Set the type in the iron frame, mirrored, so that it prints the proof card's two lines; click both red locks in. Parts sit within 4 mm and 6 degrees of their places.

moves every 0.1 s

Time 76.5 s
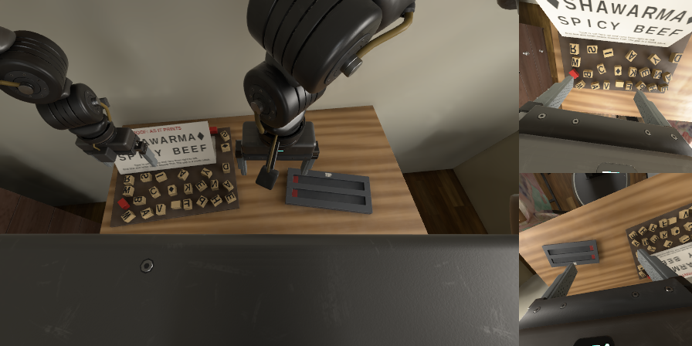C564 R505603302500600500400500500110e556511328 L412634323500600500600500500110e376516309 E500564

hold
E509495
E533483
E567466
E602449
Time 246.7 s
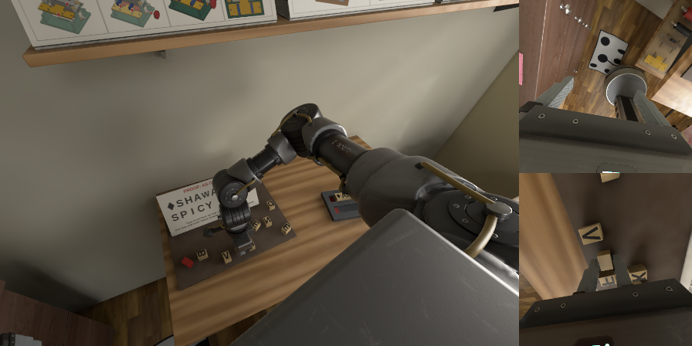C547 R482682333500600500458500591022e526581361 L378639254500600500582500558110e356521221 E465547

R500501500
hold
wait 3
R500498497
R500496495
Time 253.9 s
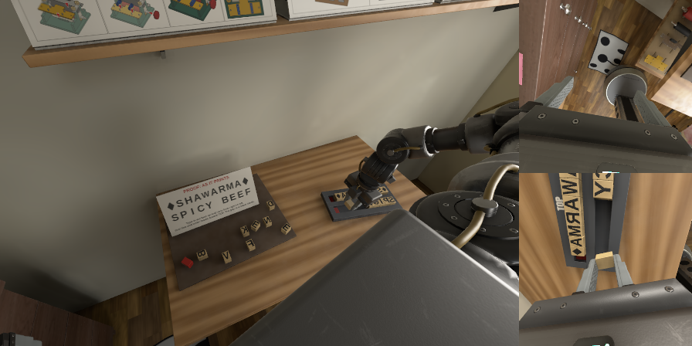C547 R584669370495599511540512409029e621559334 L377639254500600500582500558110e356521221 E465547

R551502521502523500500
R540505517502518500500
R529508511501513500500
R516509506
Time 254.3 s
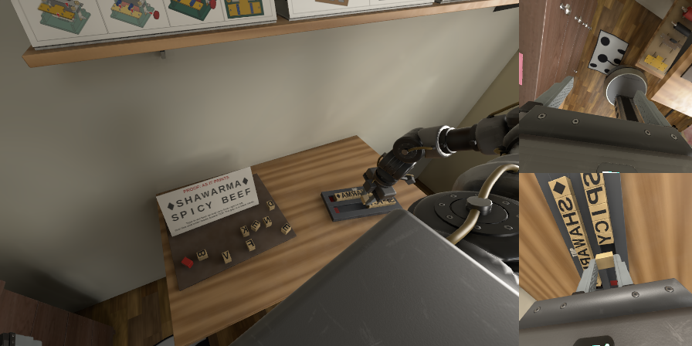C547 R599672376497599514518514403029e624558330 L378639254500600500582500558110e356521221 E465547

R506509502
R500506500
R499503500500501500500
hold
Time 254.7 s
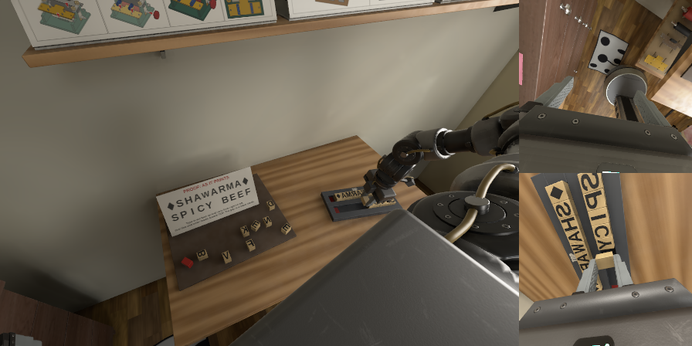C547 R600674376498599514517514402029e623559331 L378639254500600500582500558110e356521221 E465547

hold
hold
R500506500
R500513499500499500500
R501513496
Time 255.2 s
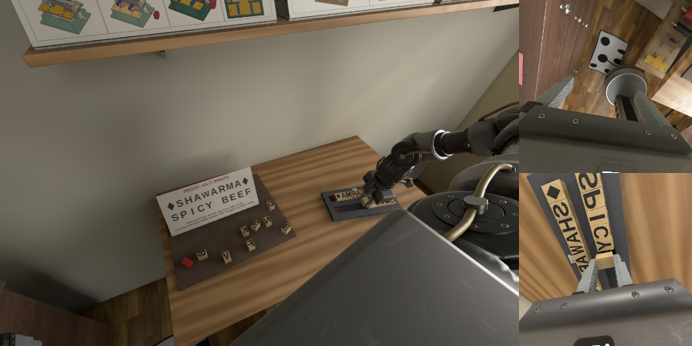C547 R600676376497599513517514402029e622560333 L378639254500600500582500558110e356521222 E465547

R502509495499500500500
R502507497494500499500
R502507501488500498500
R503506501489500497500
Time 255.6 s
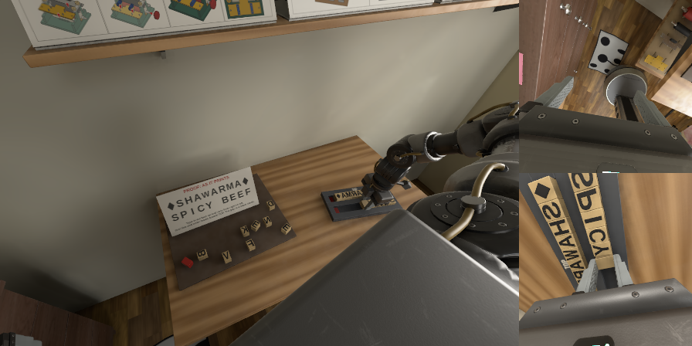C547 R600680376498600506518506402029e619562336 L377639254500600500582500558110e356521222 E465547

R503504501494500498500
hold
R502500500
R501499500500500500500
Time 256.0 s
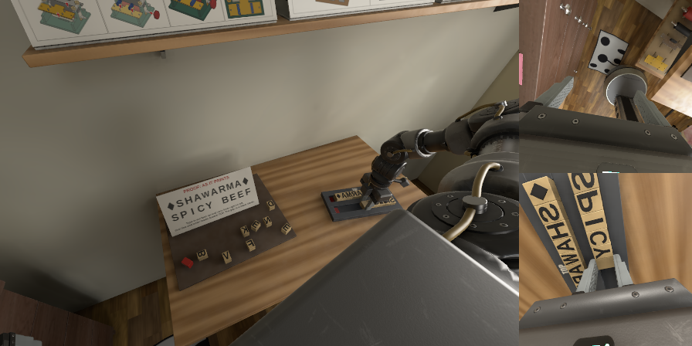C547 R601681376500600500518500402029e617564338 L378639254500600500582500558110e356521222 E465547

R501500500
R501500500500500500510
R501500500500500500509
R501499500
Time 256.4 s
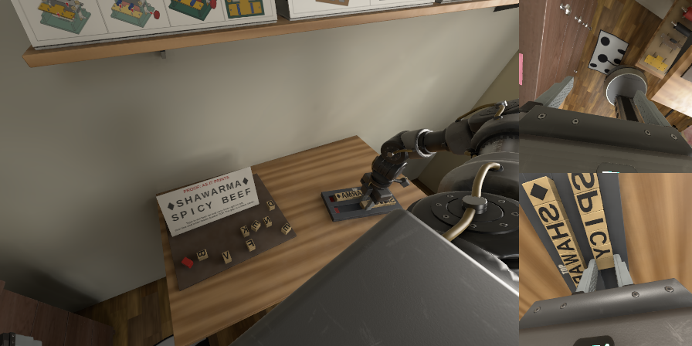C548 R601681376500600500518500402030e617564338 L378639254500600500582500558110e356521221 E465547

hold
R499498501
R499493500
R498487500
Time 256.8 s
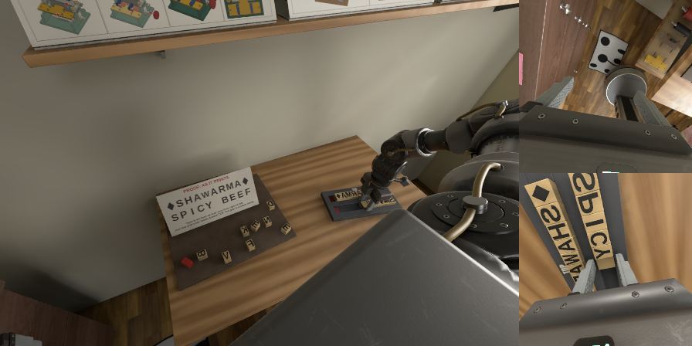C548 R601680376500600500518500402038e617564338 L378639254500600500582500558110e356521221 E465547

R492482497500498500500
R483480494500494500500
R466483488500488500500
R450489483500482500500
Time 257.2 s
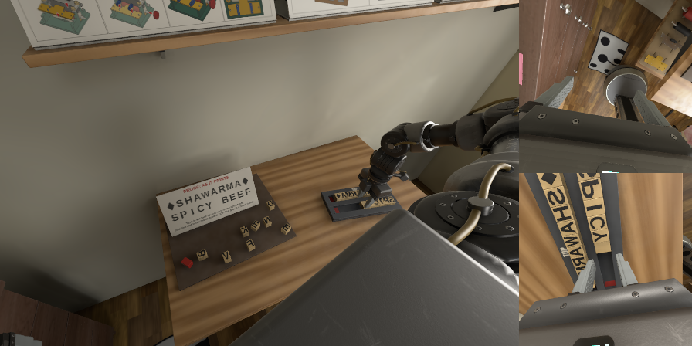C547 R594672374500600500526500403038e619561336 L377639254500600500582500558110e356521222 E465547

R439495481500479499500e486502516
R435498480499478499500
R435499480499478500500
R436501477499478500500
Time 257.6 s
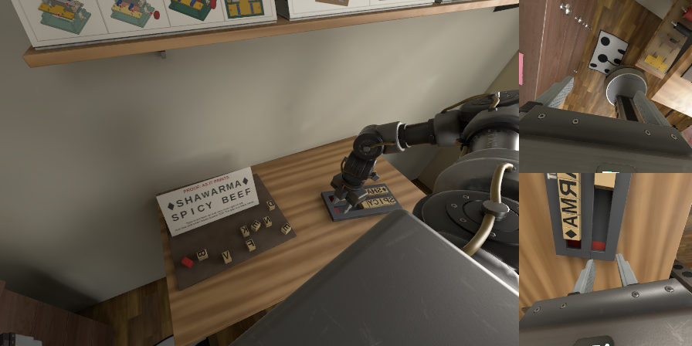C547 R569671366500600500554500416038e611563344 L378639254500600500582500558110e356521221 E465547

R436501478500477500500
R435500478500477500500
R436500479500478501500e450512528
R434500479500478501500e444510528
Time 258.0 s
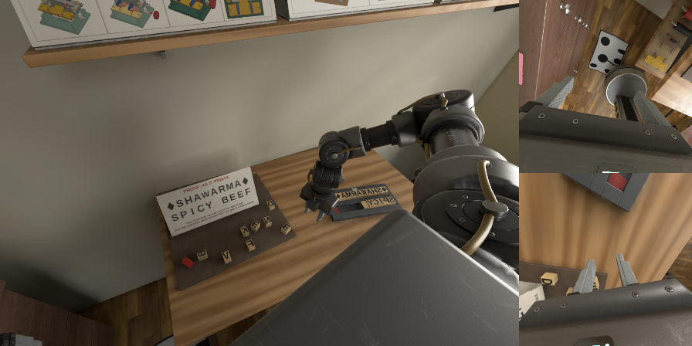C547 R542671357500600500578500437038e594569355 L377639254500600500582500558110e356521222 E465547

R435500479500478500500
R436499478499478500500
R435499478499477500500
R435500479500477500500
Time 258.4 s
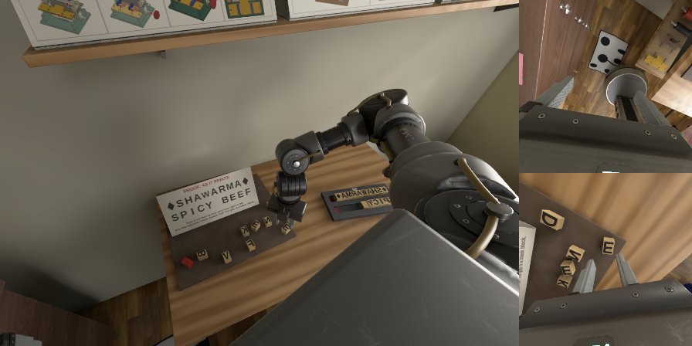C547 R519671349500600500592500461038e567573364 L378639254500600500582500558110e356521221 E465547

R435500479500477500500e426507506
R435500478500478500500e426504501
R435499478500478500500
R436500478500478500500
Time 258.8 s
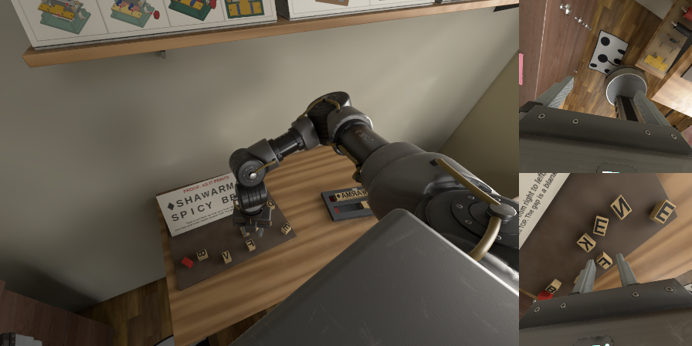C548 R493671340500600500600500492038e537576365 L378639254500600500582500558110e356521221 E465547

R436500479500477501500
R437500479500478501500
R442500481500480501500
R448502483500482500500
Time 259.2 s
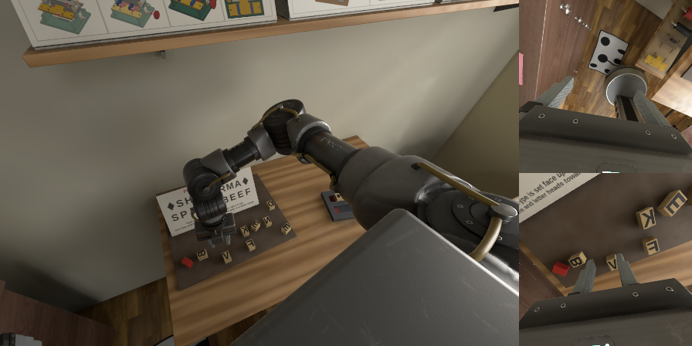C547 R467671332500600499597500523038e512577358 L378639254500600500582500558110e356521222 E465547

R459505487501486500500e460499480
R470507490501490501500e470501483
R485509495500494501500
R496510498
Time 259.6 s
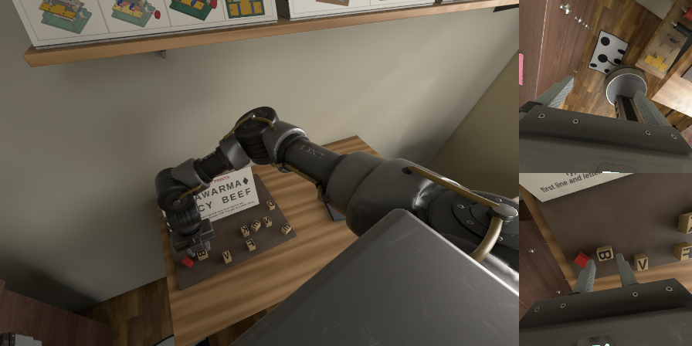C547 R451674327500600500591500542038e499578351 L378639254500600500582500558110e356521222 E465547

R500507500
hold
hold
hold
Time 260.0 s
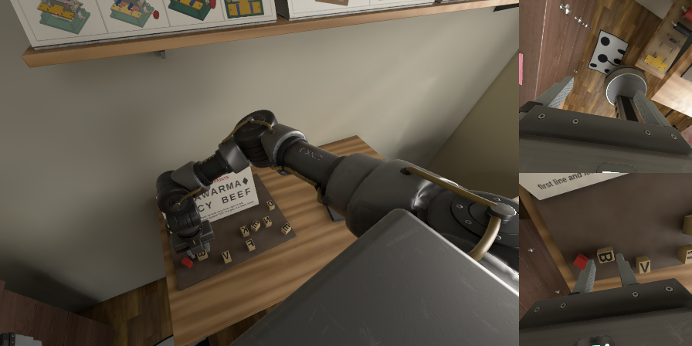C547 R451676327500600500591500542038e499579350 L378639254500600500582500558110e356521221 E465547

hold
hold
hold
hold
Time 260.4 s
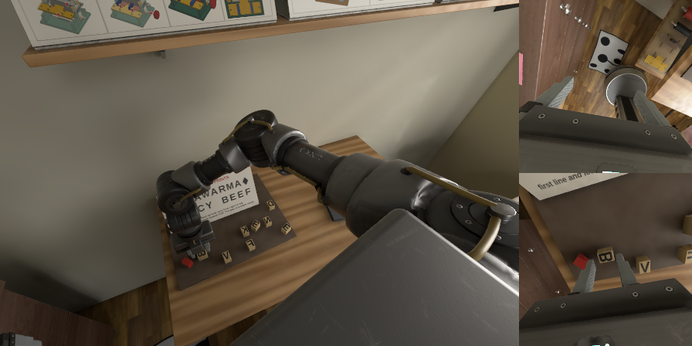C547 R451676327500600500591500542038e499579350 L378639254500600500582500558110e356521221 E465547

R501507500
R501514501
R501516501
R500511500
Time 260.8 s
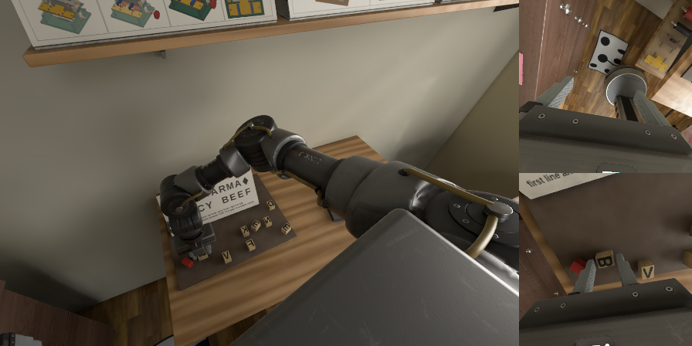C547 R451680327500600500591500542038e499582349 L378639254500600500582500558110e356521222 E465547

R500507500
R500503500500500500483
R500501500
R500501500
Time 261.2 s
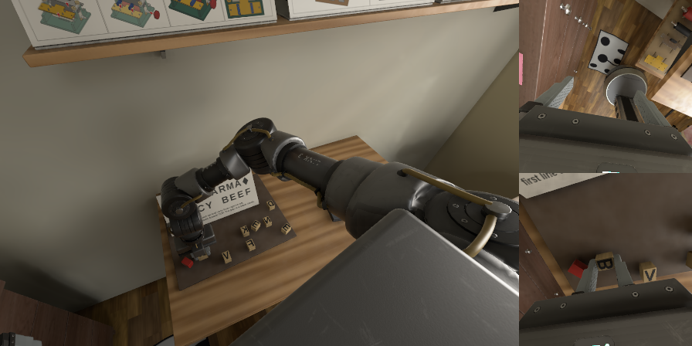C547 R451682327500600500591500542030e499583349 L378639254500600500582500558110e356521222 E465547

hold
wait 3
R500495500
R501487500
R504477501500501500500
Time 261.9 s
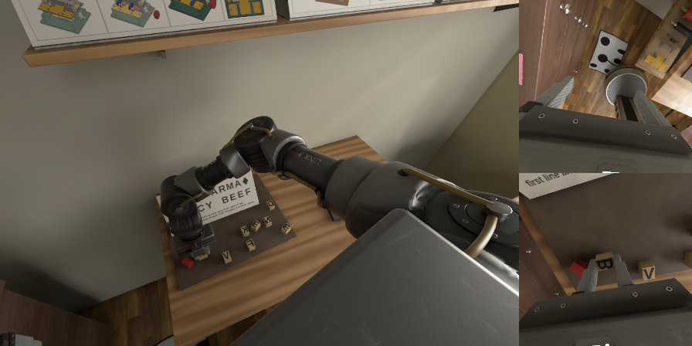C547 R451680327500600500591500542029e499582349 L378639254500600500582500558110e356521221 E465547

R509472503500503500500
R524474508500509501500
R541482514499515501500
R555491519499520501500e555495526
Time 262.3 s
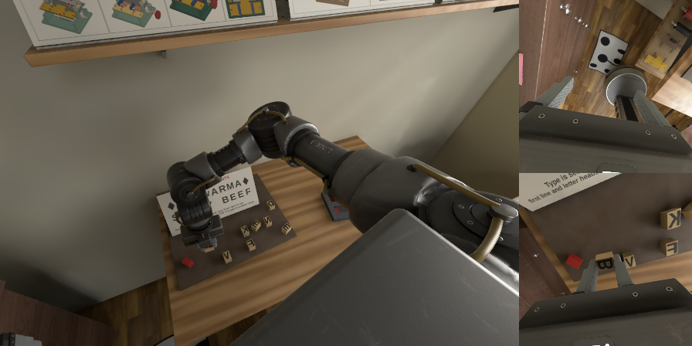C547 R460670330499600500595501531029e510576357 L378639254500600500582500558110e356521222 E465547

R562496521499522501500e563496524
R564499521500523501500e568498520
R564500521500523501500e571499515
R563500521500523501500e572498509
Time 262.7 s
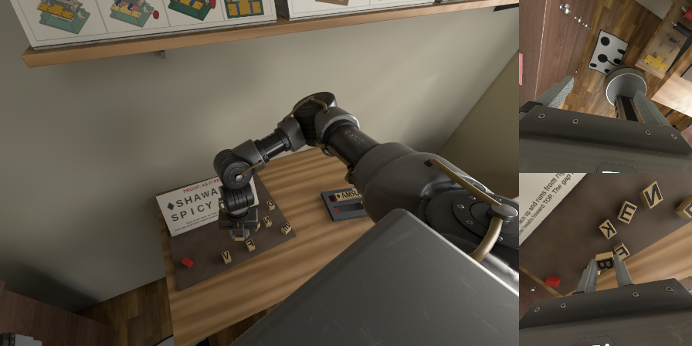C548 R482669337497600500600503503029e536575365 L377639254500600500582500558110e356521221 E465547

R564500522500523501500e576496504
R564500522500524502500e574494497
R564501521500524502500
R563501521500523502500
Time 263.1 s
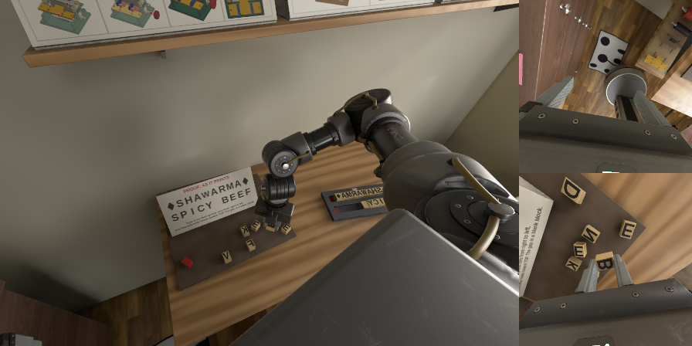C548 R511669347494600502594506466029e567573364 L378639254500600500582500558110e356521221 E465547

R563500521501523501500
R563500521501523501500
R563500521501523501500
R564500522501523501500
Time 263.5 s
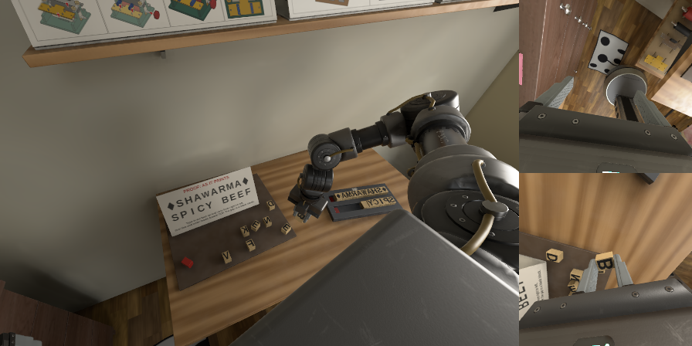C547 R537669356494600505578508438029e595569355 L378639254500600500582500558110e356521221 E465547

R564500522502523501500
R564500522502523501500
R563500521502523501500
R562499521502523501500
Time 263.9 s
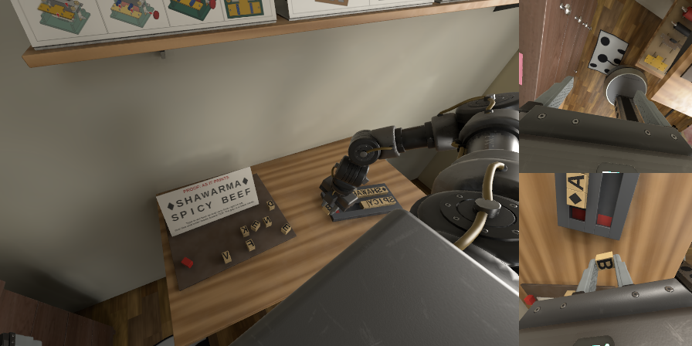C547 R563669365494599509554511416029e613563342 L377639254500600500582500558110e356521221 E465547

R562499521502523501500
R557501519502521501490
R552503517502518500500
R540505513501514500500
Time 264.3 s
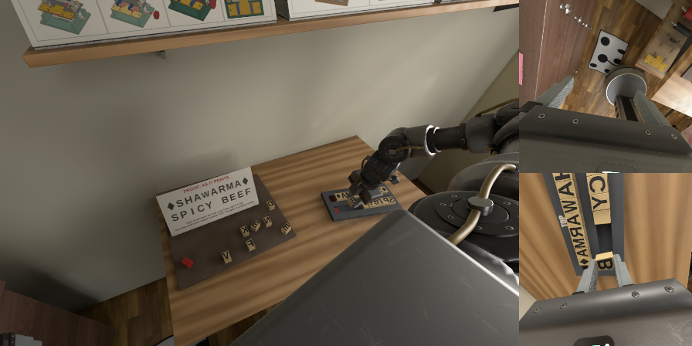C547 R587670373496599513527513405029e622559333 L377639254500600500582500558110e356521221 E465547

R528507510501510500500
R514509506500506500500
R505509502
R501507500
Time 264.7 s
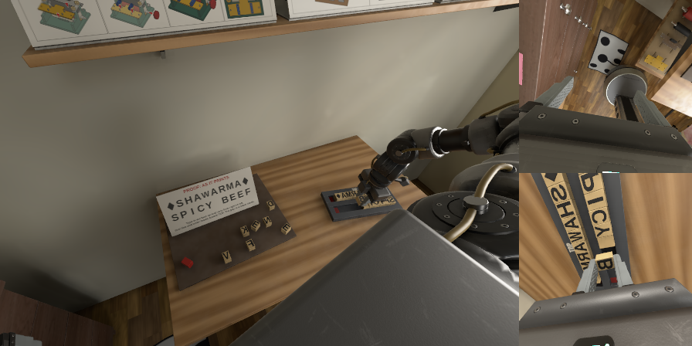C547 R594673375497599513517514402029e622559333 L378639254500600500582500558110e356521221 E465547

hold
hold
hold
hold
R500506500
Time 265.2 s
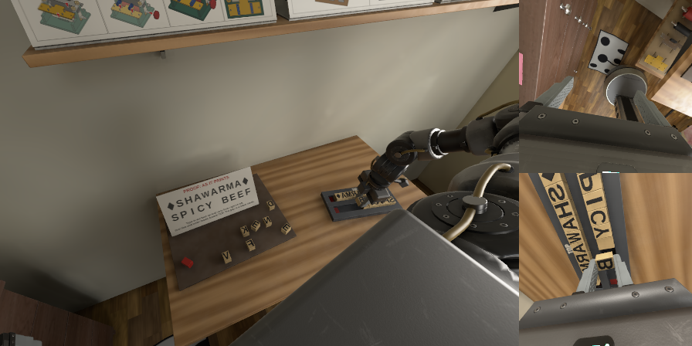C547 R594674375498599513517514402029e622559333 L378639254500600500582500558110e356521221 E465547

R500513499
R501513496
R501509495499500500500
R502507497494500499500
